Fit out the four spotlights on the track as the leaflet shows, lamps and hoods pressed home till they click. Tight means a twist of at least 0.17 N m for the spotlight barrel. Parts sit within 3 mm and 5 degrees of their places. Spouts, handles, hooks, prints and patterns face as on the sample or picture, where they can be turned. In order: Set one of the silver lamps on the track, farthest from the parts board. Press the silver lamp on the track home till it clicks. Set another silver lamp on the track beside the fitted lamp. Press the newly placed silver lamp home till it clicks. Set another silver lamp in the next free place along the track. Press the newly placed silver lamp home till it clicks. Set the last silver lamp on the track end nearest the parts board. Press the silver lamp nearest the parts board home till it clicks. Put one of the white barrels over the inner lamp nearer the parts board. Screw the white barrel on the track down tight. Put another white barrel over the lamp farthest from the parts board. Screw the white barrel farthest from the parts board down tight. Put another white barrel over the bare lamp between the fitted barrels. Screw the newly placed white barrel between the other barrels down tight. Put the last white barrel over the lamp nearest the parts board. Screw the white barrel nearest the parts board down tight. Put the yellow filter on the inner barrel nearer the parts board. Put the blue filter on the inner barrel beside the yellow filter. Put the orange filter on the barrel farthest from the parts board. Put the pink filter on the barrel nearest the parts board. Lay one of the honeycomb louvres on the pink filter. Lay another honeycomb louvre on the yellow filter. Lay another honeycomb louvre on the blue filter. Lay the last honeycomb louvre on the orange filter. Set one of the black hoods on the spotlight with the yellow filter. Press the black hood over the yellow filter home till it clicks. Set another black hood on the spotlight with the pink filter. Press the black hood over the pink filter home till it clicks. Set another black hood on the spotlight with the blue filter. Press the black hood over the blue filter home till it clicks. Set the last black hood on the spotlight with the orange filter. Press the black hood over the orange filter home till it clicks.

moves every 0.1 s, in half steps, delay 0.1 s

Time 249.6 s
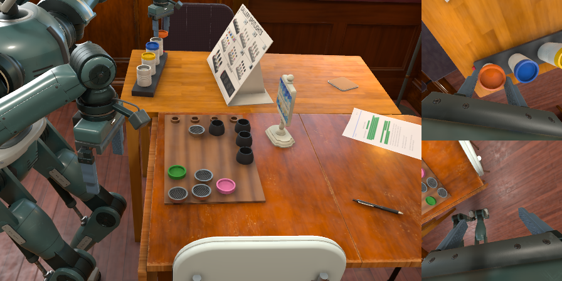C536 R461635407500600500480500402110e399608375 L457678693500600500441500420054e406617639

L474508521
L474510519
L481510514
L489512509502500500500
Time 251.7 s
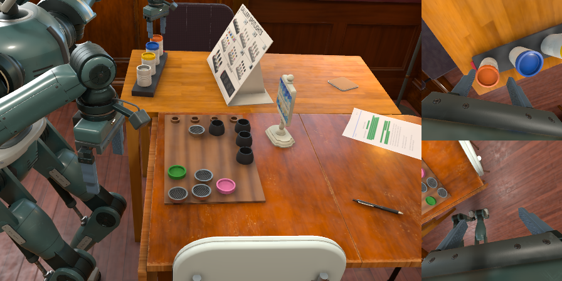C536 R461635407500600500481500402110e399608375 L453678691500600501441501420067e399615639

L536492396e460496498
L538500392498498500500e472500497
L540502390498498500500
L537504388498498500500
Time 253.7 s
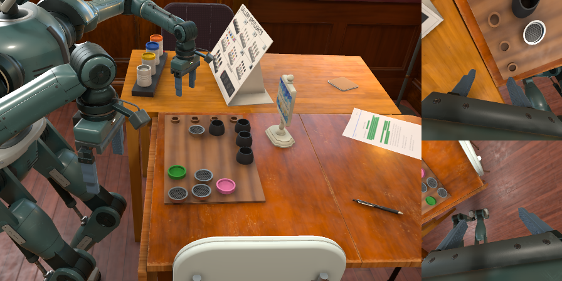C536 R461635407500600500481500402110e399608375 L491686578500600501447501415067e438626630

L536514392498498500500
L536514392498498500500
L536514392e580522428
L536512392500498500500e575516423
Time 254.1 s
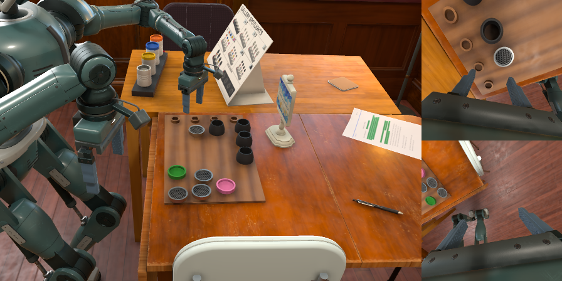C536 R461635407500600500480500402110e399608375 L498689559500600500448500415067e452630621

L536512392e568514417
L536514394500498498500e560516414
L536514392498498498500e555516406
L536514394e547514405
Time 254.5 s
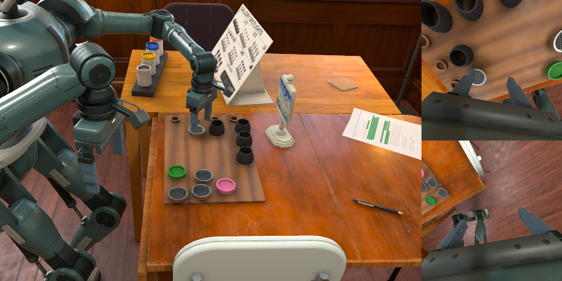C536 R461635407500600500480500402110e399608375 L506692533500600500449500414067e469635598

L536514394500498500500e541510400
L536514394
L536514392500498498500
L536514394
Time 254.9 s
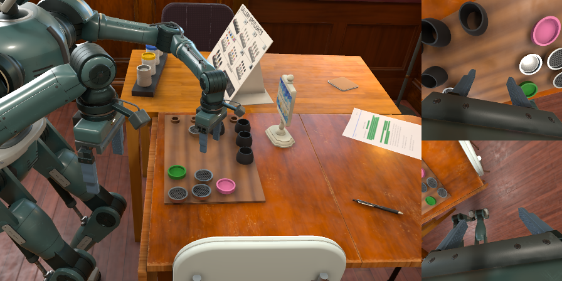C536 R461635407500600500480500402110e399608375 L514695511500600501450501413067e477637575

L536514394498498498500
L536516398
L533516406500498498500
L525512427
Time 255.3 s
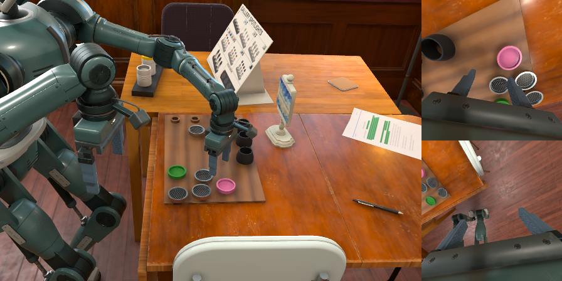C536 R461635407500600500480500402110e399608375 L521699490500600500452500412067e477638549

L518508452
L512504477
hold
hold
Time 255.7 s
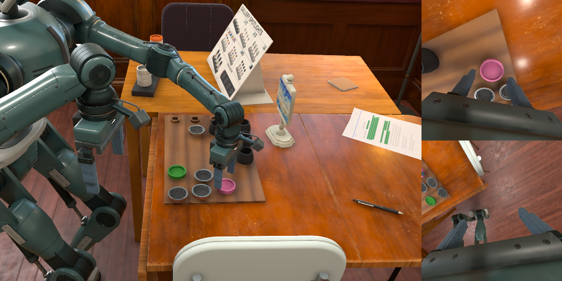C536 R461635407500600500481500402110e399608375 L523700483500600500452500412067e474637539

hold
hold
L504514500
L508528499500498502500
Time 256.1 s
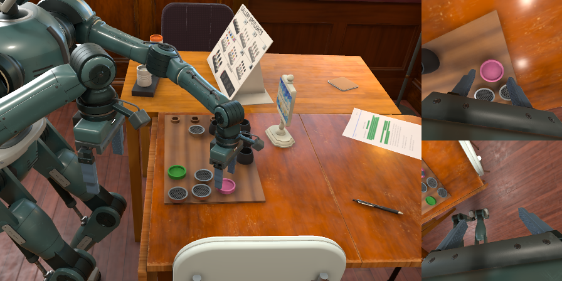C536 R461635407500600500481500402110e399608375 L524701483501600500452500412067e474637539

L506536499
L502532498500500500500
L500520500
L500508500
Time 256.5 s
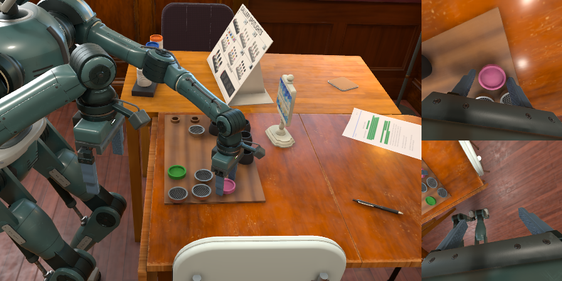C536 R461635407500600500480500402110e399608375 L525707483500600500452500412067e472640535

hold
hold
L500500500500500500493
hold
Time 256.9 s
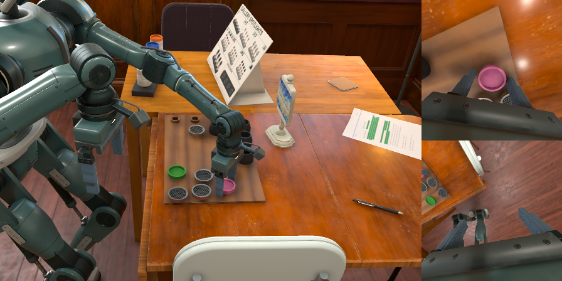C536 R461635407500600500481500402110e399608375 L525707483500600500452500412066e472640535

hold
L502500500500500500493
hold
L500498500500500500493
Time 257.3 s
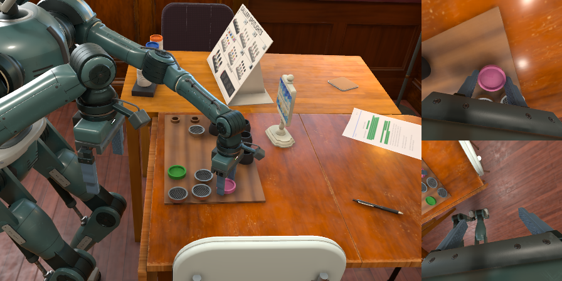C536 R461635407500600500480500402110e399608375 L525707483500600500452500412054e472640534

hold
hold
L500498500
L500480500
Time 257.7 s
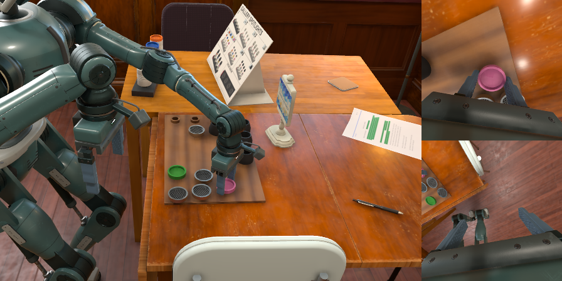C536 R461635407500600500481500402110e399608375 L525707483500600500452500412054e472640535

L500460502
L492442517e523472550
L480436538
L464450570
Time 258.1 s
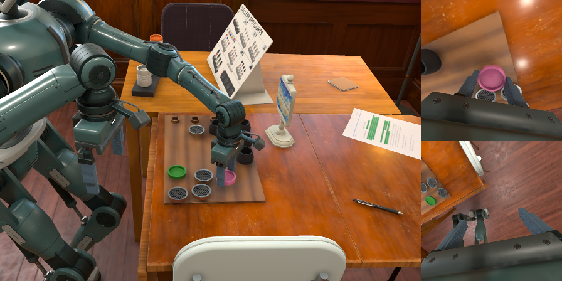C536 R461635407500600500480500402110e399608375 L523696486501600500452501412054e476635545

L453472593498500502500
L446486606
L444488608
L444488606e481494620
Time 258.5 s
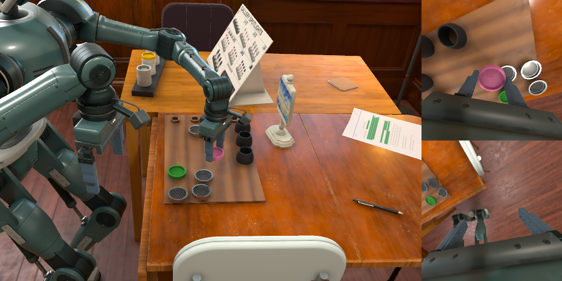C536 R461635408500600500481500402110e399608375 L513691507501600499452500412054e477636573

L444490606
L446488608
L446490608
L446488608
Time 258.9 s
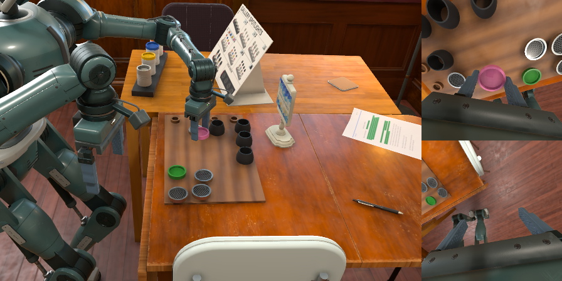C536 R461635407500600500481500402110e399608375 L502689529501600500452500412054e470634597

L444490606
L446490606
L446488608
L446488608
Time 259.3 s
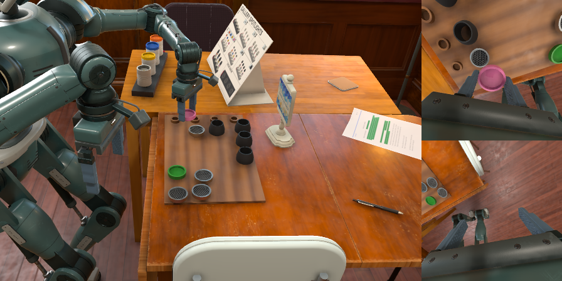C536 R461635407500600500481500402110e399608375 L490686551501600500452500412053e455631617

L446488606
L446488608
L446488608
L446488606
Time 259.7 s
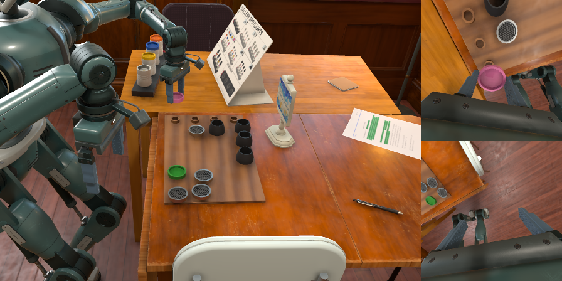C536 R461635407500600500481500402110e399608375 L479684573500600500452500412053e433625633

L448488605
L448488605
L446488608e379464516
L448488605e382470505
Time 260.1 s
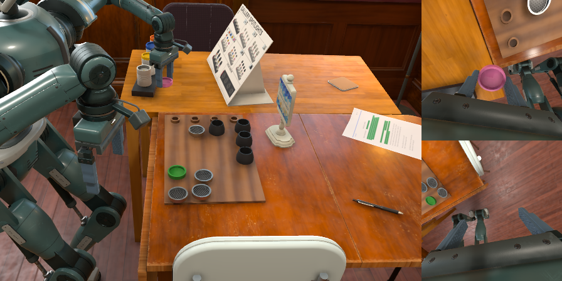C536 R461635407500600500480500402110e399608375 L467681595500600499452499412053e408616639

L448488605502500500500e385476497
L450488603
L451490597
L461492574
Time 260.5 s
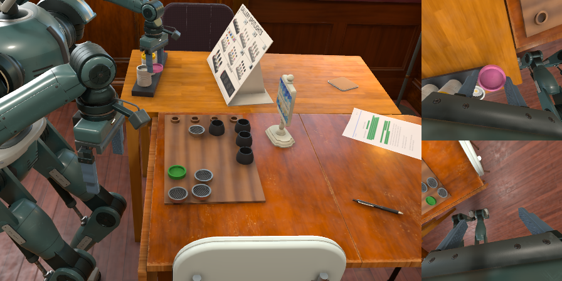C536 R461635407500600500481500402110e399608375 L457679616500600499452500412053e386611637

L475494551
L488496525
L495500509
hold
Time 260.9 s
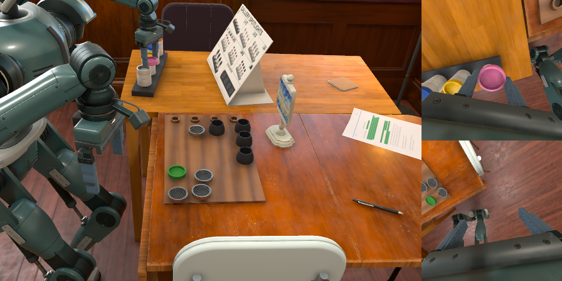C536 R461635407500600500480500402110e399608375 L453678623500600500452500412053e381610636

L500500500
L500500502
L489502507
L477506512502500502500
L469508515
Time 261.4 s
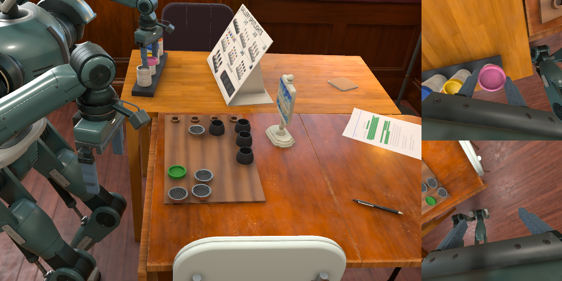C536 R461635407500600500481500402110e399608375 L452678624500600500452500412053e379609635

L469512517
L477514512
L487514507
L494516503
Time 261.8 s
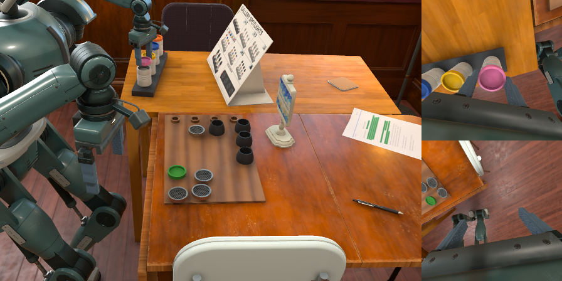C536 R461635407500600500481500402110e399608375 L446681626500600501452500412053e374608633

L498518502e500508502
L500516500
L502514500
L500512500
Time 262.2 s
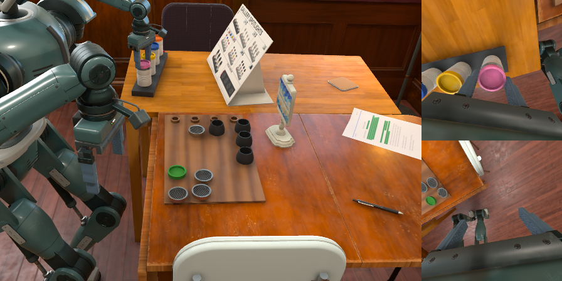C536 R461635408500600500481500402110e399608375 L446684627500600501452500412053e375609634

L500510500
L498508500
hold
hold
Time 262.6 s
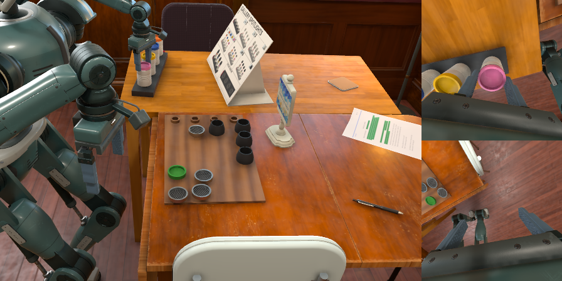C536 R461635407500600500480500402110e399608375 L446686627500600501452500412053e375609634

L500500500500500500513
L500496500
L500480500
L502466496
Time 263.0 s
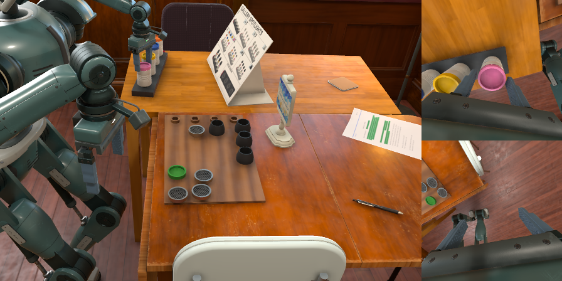C536 R461635408500600500481500402110e399608375 L446685627500600500452500412066e375608634

L507458473
L517462446
L532478419
L543496401498500500500e569520526
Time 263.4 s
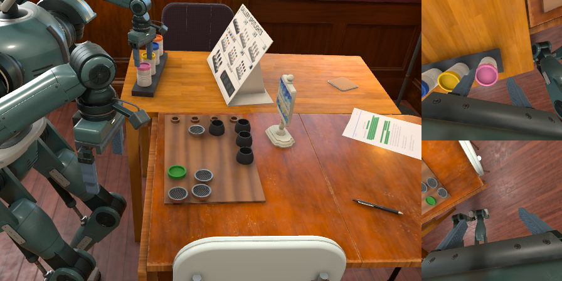C536 R461635407500600500480500402110e399608375 L448678619500600501452501412066e379608635

L550508397e597528525
L557514400e613532521
L555518400
L555516398
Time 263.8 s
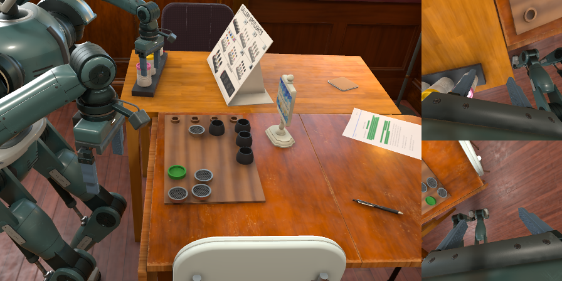C536 R461635407500600500480500402110e399608375 L459679599499600501452500412066e401615639

L544518395
L538516392
L526516389
L517516388
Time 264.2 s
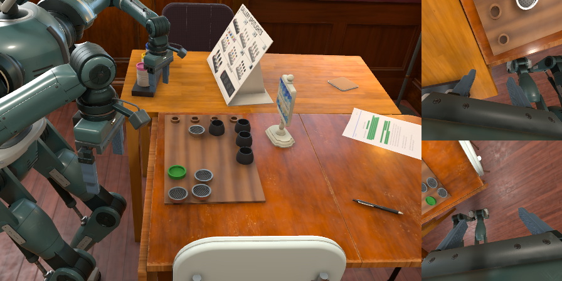C536 R461635407500600500481500402110e399608375 L468683577499600501452501412066e427623635

L509518387498500500500
L503518387e606536436
L505516387
L509516389
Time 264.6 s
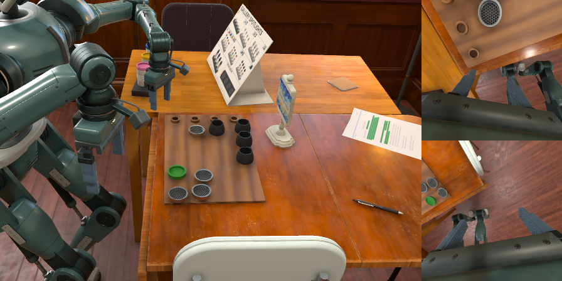C536 R461635408500600500481500402110e399608375 L470687553499600501452500412066e450631622

L518516390
L524518389
L528516391
L530516391e557516398
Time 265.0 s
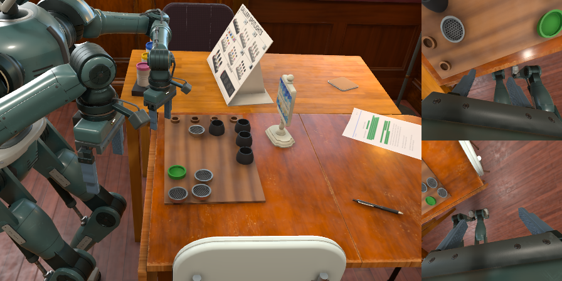C536 R461635407500600500480500402110e399608375 L474690530499600501452501412066e467638601

L532516390
L532516390
L530516393
L532516392
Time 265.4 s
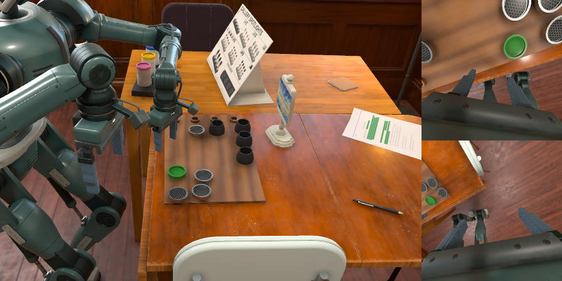C536 R461635407500600500480500402110e399608375 L481694507499600501452501412066e475641578

L532518392498500498500
L532518392
L530518397e498500396
L529518405e493496402
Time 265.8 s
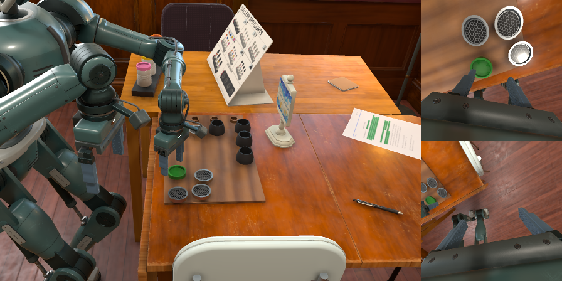C536 R461635407500600500481500402110e399608375 L487697485499600501452500412066e476642555

L523514427
L515510450
L510504477
L503502492
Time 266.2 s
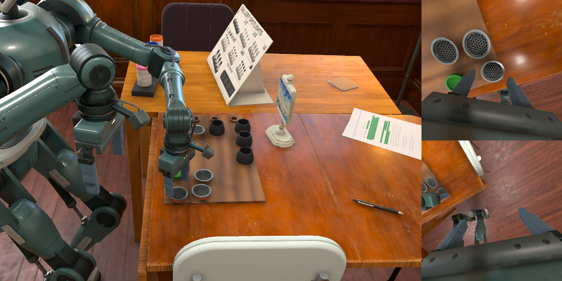C536 R461635407500600500481500402110e399608375 L491700471499600501452500412066e474642543

hold
L500500500
L500502502
L500512504
L499524508
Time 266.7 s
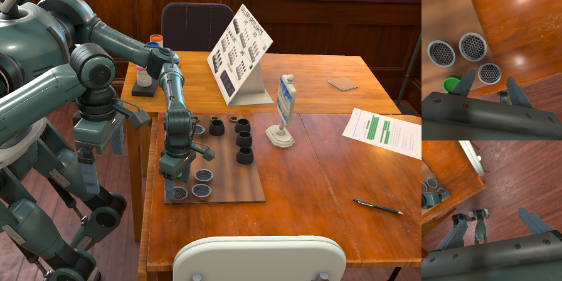C536 R461635407500600500481500402110e399608375 L491700471500600500452500412066e474642543

L501530506
L500530504
L500520500
hold
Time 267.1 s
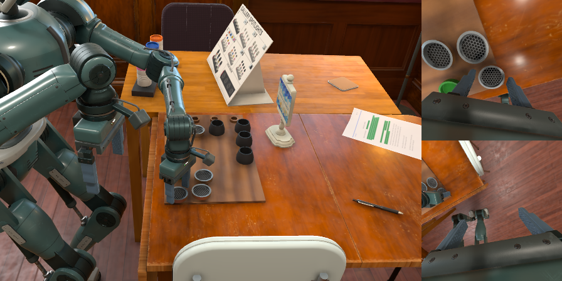C536 R461635407500600500481500402110e399608375 L491706472500600500452500412066e473645544

L500500500
hold
L500500500500500498493
hold
L500500500500500500500
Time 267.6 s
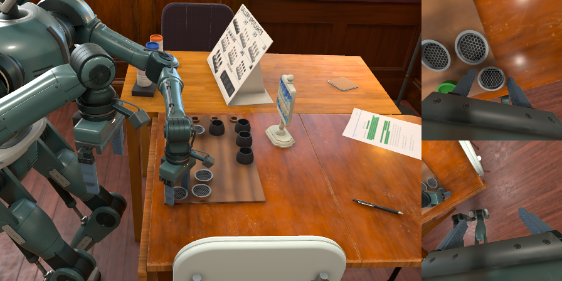C536 R461635407500600500480500402110e399608375 L491707471500600500452500412060e473645544

L500500500500500502493
hold
L500500500500500500493
hold
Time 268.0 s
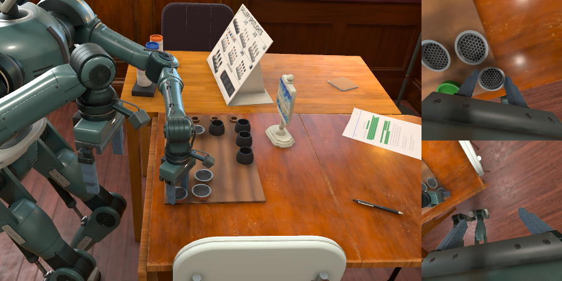C536 R461635407500600500480500402110e399608375 L491707472500600500452500412054e473645544

hold
L500496500
L500482500
L500464502
L501444510
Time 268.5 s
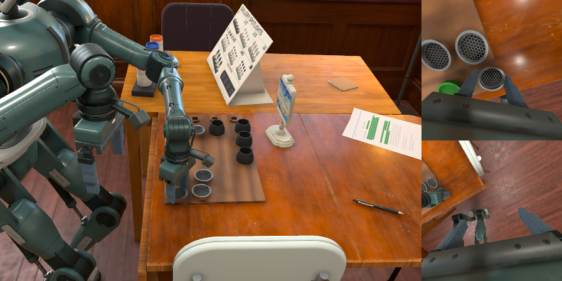C536 R461635407500600500480500402110e399608375 L491704472500600500452500412054e474644544

L500434524500502500500e515468529
L499448556500508500500e518472561
L498470589500514500500e515484591
L494484609500518500500
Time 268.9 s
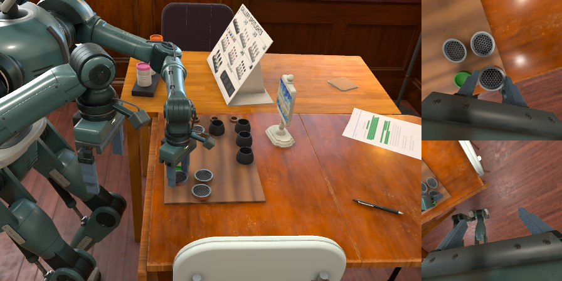C536 R461635407500600500481500402110e399608375 L491693480501600500449500414054e477639556

L491486611500518500500
L486488610502518502500
L484488608502518502500
L478488609502516502500
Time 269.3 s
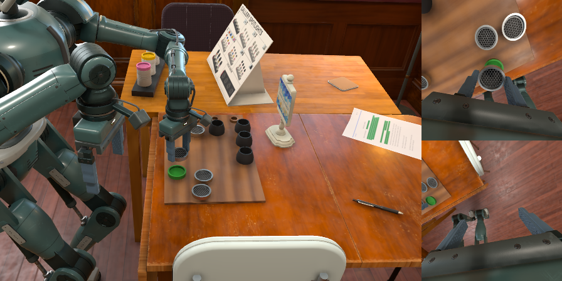C536 R461635407500600500481500402110e399608375 L489690503501600500438500421054e476638579

L474488609502516500500
L472488609500518500500e460478604
L470488607500518500500
L470486605500516502500
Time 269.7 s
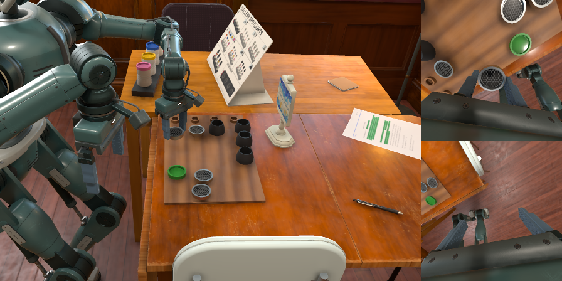C536 R461635407500600500480500402110e399608375 L483687526501600499429500430054e467634602

L470486605502516502500
L470486607502518500500
L470488605502518500500
L470488605502516500500
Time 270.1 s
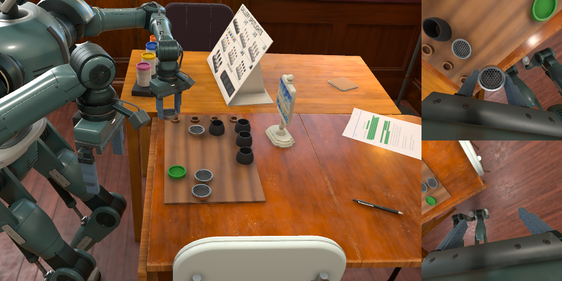C536 R461635407500600500481500402110e399608375 L477684548501600500421501439054e451630621

L470488605500516502500
L470486607500518502500
L468486608502518500500
L470486607502516500500
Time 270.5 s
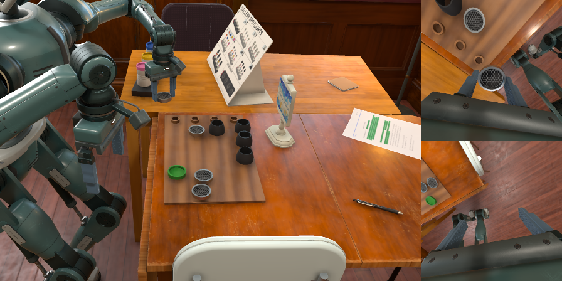C536 R461635407500600500481500402110e399608375 L470681570500600499414500450054e428623635

L470488607502516500500
L468488608502518500500
L464486608502518500500e384472507
L460486604502518500500
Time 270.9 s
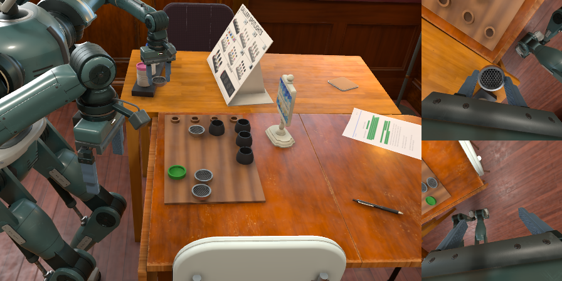C536 R461635407500600500481500402110e399608375 L464679592501600500408501461054e403615639

L453486599500518500500
L444488592500516502500
L443490580502514502500
L454494561502512500500
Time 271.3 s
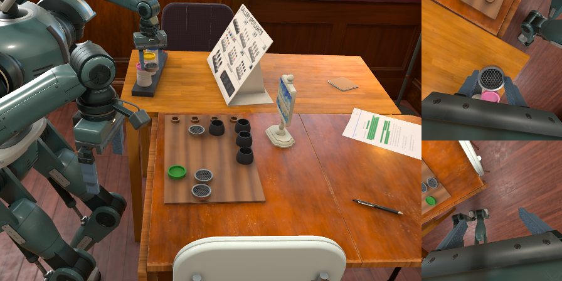C536 R461635407500600500481500402110e399608375 L453676612500600499404500471054e381610636

L470496541502510500500
L486498519
L495500507
hold
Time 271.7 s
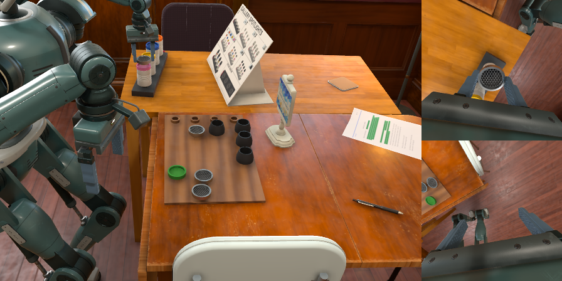C536 R461635407500600500480500402110e399608375 L448675619501600500403501477054e375609634

hold
L497502512e496508498
L494506525
L493510531
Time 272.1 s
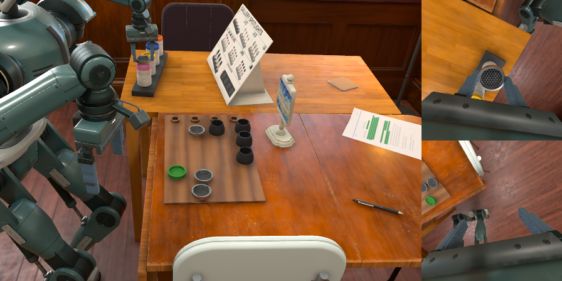C536 R461635407500600500480500402110e399608375 L447676622500600500403500477054e374610633

L493510531
L496512522
L497514514
L499516506
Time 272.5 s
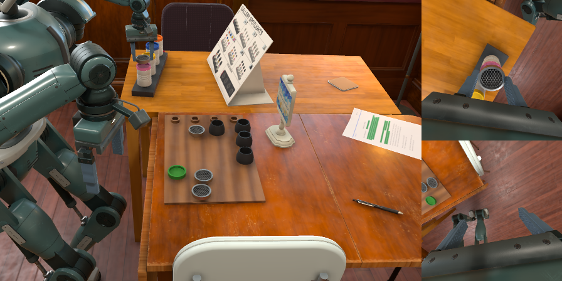C536 R461635407500600500481500402110e399608375 L446679626501600500403501477054e373609633

L500516502
L502516500
L500516500
L500514500
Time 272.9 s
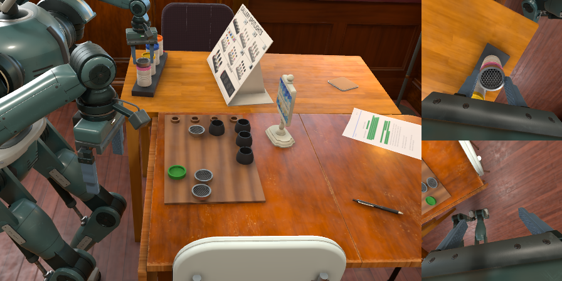C536 R461635407500600500481500402110e399608375 L446682627500600500403500477054e373609633

L500510500
L500506500
hold
hold
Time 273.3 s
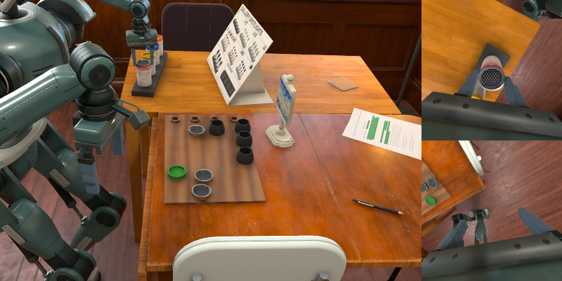C536 R461635407500600500481500402110e399608375 L446683627500600500403500477054e374609633

L500502500500500500513
L500498500
L500484500
L501468494
L509460473e504504502
